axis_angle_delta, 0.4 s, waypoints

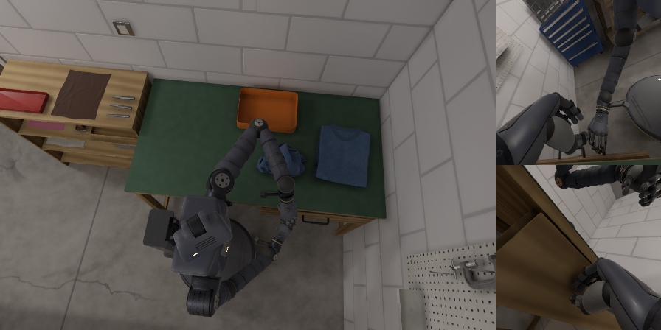R 410 209 693, 34 80 -50, 19 46 87, 8, tips 15 36 124, 21 59 126, 4 59 125, -13 59 122, -27 61 109. L 360 162 952, -2 9 -100, -29 95 9, 22, tips 15 -28 124, 21 -66 125, 5 -65 125, -13 -66 122, -27 -68 109. Base. Camera 223 -147 2361, -3 36 -93, 99 10 0

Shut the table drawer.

right position: 0.0 1.2 0.1; rotation: 0.71 -0.49 0.51 0.2; gripper: 1.1; thumb: 0.0 0.0 0.0; index: 0.0 0.5 0.2; middle: 0.0 0.0 0.0; ring: 0.0 0.1 0.0
left position: 0.0 0.0 0.0; gripper: 2.2; thumb: 0.0 0.1 0.0; index: 0.0 0.0 0.0; middle: 0.0 0.0 0.0; ring: 0.0 0.0 0.0; little: 0.0 0.0 0.0
base: 0.0 0.0 0.0
